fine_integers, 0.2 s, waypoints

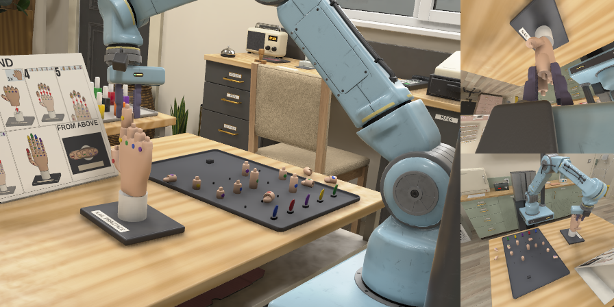R 616 127 204, -21 13 -97, -52 -85 0, 20. Base. Camera -269 901 466, 60 -75 -27, -76 -64 10
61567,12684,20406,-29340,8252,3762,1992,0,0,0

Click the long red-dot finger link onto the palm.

62357,14359,18949,-29080,8995,3803,49,0,-6,-2
